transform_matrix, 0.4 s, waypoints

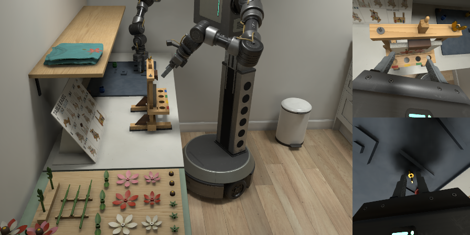R 376 -450 811, 0 0 -100, -91 -40 0, 26. L 536 220 1074, 46 -43 -78, -67 -74 1, 82. Base. Camera 1275 1605 1734, -43 -75 -51, -87 50 1
right matrix: 0.404 -0.915 -0.001 0.376 -0.915 -0.404 -0.001 -0.450 0.001 0.001 -1.000 0.811; gripper: 0.026
left matrix: 0.579 -0.674 0.459 0.536 -0.522 -0.739 -0.426 0.220 0.627 0.007 -0.779 1.074; gripper: 0.082
base: 0.000 0.000 0.000

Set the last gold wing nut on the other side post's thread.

right matrix: 0.406 -0.914 0.001 0.376 -0.914 -0.406 -0.001 -0.450 0.002 -0.001 -1.000 0.798
left matrix: 0.578 -0.674 0.460 0.536 -0.522 -0.739 -0.427 0.220 0.627 0.007 -0.779 1.075
